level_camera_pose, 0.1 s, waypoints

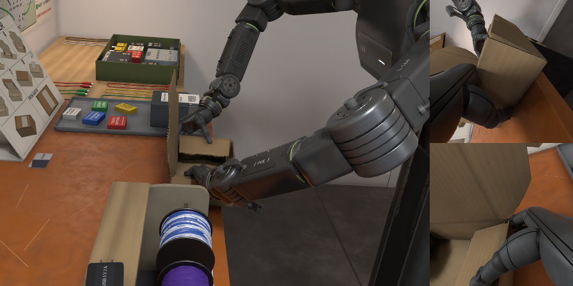R -17 516 1091, 10 54 -84, -96 26 5, 81, tips 20 -10 102, 17 89 104, 4 89 105, -10 90 102, -24 88 86. L 4 549 890, -46 85 25, 4 30 -95, 6, tips 12 -30 103, 18 -48 104, 4 -50 105, -11 -53 102, -23 -57 92. Base. Camera 563, 4 42 91, 100 -9 0
R496629523510554416404526505081t500500500i500500500m500500500r500500500l500500500 L501637472454585525504530405006t500500500i500500500m500500500r500500500l500500500 B500500500

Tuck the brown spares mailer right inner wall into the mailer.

R495630523510554417403526505072t491504500i500499500 L500638472461588525502528404000t504479491i499509496m500506498r500503499l500504500
